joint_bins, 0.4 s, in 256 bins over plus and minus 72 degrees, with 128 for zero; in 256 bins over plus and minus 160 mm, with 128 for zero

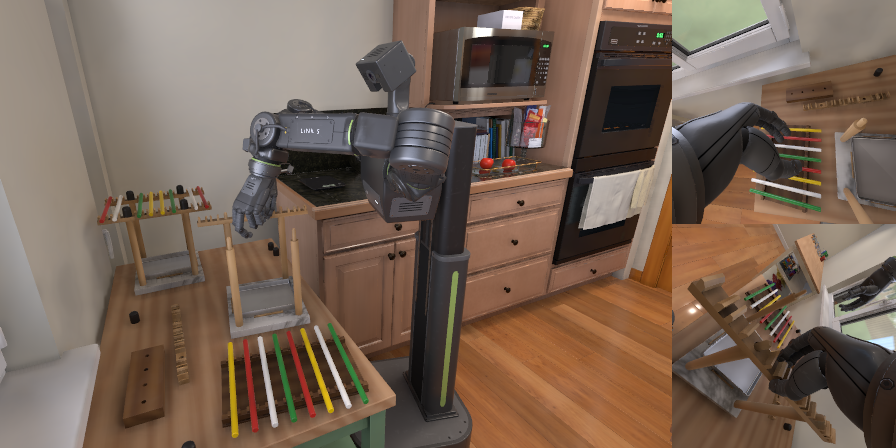R joints 119 39 -118 118 112 -32 -37, 446 -23 256, 30 4 -95, -15 99 -1, 18, tips 12 23 105, 20 53 105, 5 53 106, -9 36 47, -18 35 43. L joints 148 63 -135 115 98 -79 92, 462 290 335, -12 -37 -92, -69 -64 34, 35, tips 13 -16 105, 20 -63 105, 5 -63 105, -8 -34 55, -18 -33 50. Torso joints 699. Base. Camera 416 1066 614, -16 -92 -35, -98 17 -2

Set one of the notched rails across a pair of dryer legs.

128 128 129 128 129 127 128 76 128 121 129 128 133 129 128 133 129 128 128 128 128 128 128 103 120 134 113 110 153 114 117 127 129 128 128 128 128 128 128 128 128 128 128 128 128 128 127 128 128 128
